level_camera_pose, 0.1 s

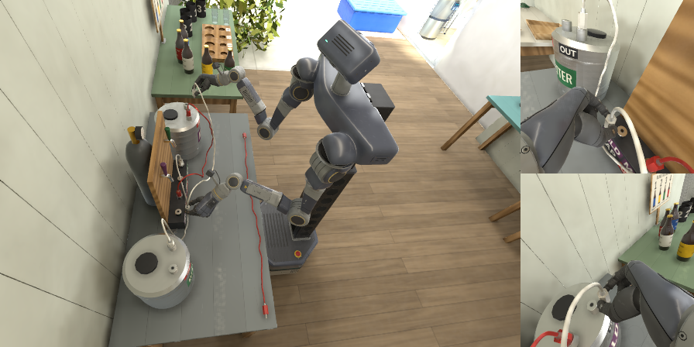R -217 845 1093, -63 66 -42, -55 0 84, 6, tips 16 32 124, 17 61 126, 7 45 63, -10 43 56, -22 42 51. L -178 1019 534, -73 66 18, 23 0 97, 6, tips 17 -33 124, 16 -63 125, 7 -45 63, -10 -43 56, -22 -41 51. Base. Camera 1913, 10 80 59, 99 -13 0
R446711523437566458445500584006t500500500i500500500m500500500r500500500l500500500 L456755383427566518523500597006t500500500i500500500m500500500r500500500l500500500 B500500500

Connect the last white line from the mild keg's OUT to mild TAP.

R445711523437566459445500584000t501517494i502483494r500499500 L455755384427566517523500597000t500483494i502516495
